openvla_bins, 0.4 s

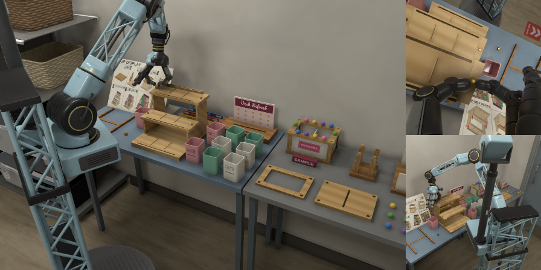R -241 -258 1926, -8 95 28, -98 -13 16, 8, tips 0 -18 156, 30 110 168, 0 14 159, -30 111 168. Base. Camera 1020, -3 -85 -52

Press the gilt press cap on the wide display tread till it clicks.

128 128 128 128 128 128 21 128 126 127 128 128 128 128 131 128 128 128 128 128 128 128
